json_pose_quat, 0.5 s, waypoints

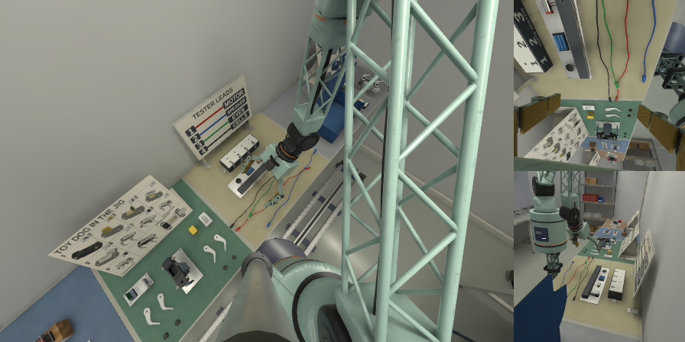R 200 424 183, -56 17 -81, -23 -97 -4, 176. Base. Head 42 66. Camera 24 249 940, 30 27 -91, 67 -74 0
{"arm": {"position": [0.200, 0.424, 0.183], "rotation": [0.055, -0.947, 0.106, 0.300], "gripper": 0.176}, "base": [0.000, 0.000, 0.000], "head": [0.732, 1.154]}

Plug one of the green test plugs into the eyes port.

{"arm": {"position": [0.158, 0.393, 0.187], "rotation": [0.018, -0.933, 0.045, 0.358]}, "head": [0.730, 1.151]}
